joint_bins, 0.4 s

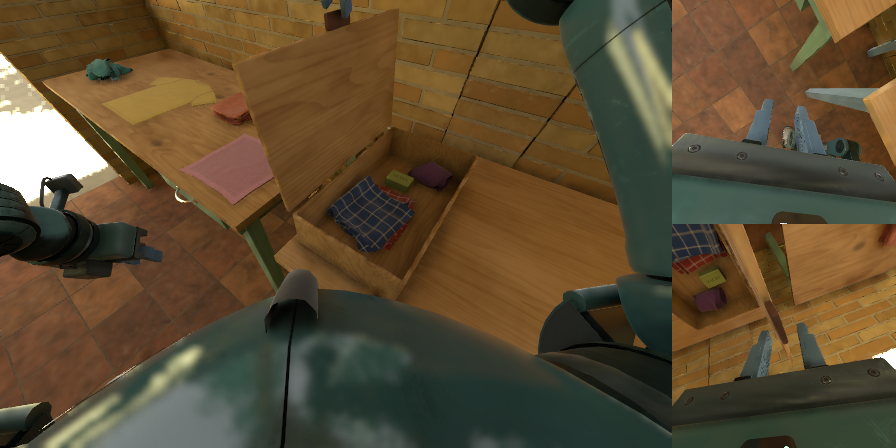R joints 120 0 -100 40 88 -93 -97, 645 -87 424, 48 -24 -84, 68 70 19, 33. L joints 95 86 -101 139 69 -75 56, 357 312 130, 34 0 -94, 0 -100 0, 28. Torso joints 373. Base. Head -8 52. Camera 104 -10 494, 61 -9 -79, -14 -99 0

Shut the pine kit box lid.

123 135 127 145 125 129 137 69 128 128 128 128 128 128 128 66 128 128 128 128 128 128
